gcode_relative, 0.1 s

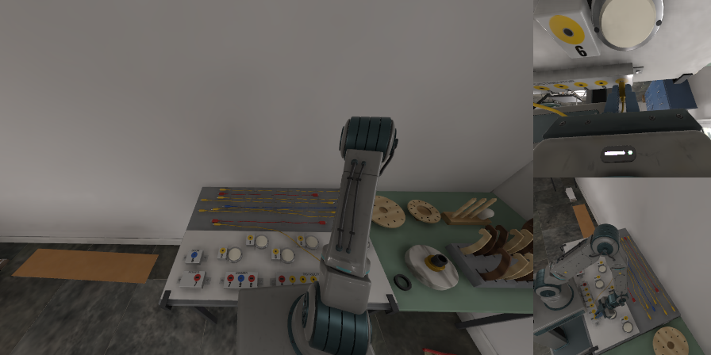R 208 -169 66, -67 6 -74, -9 -100 0, 11. Base. Camera 5 144 785, 72 -5 -69, -7 -100 0

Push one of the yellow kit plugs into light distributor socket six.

G91 G1 X0.1 Y0.0 Z-3.1 A0.0 B0.0 C0.0 S0.0
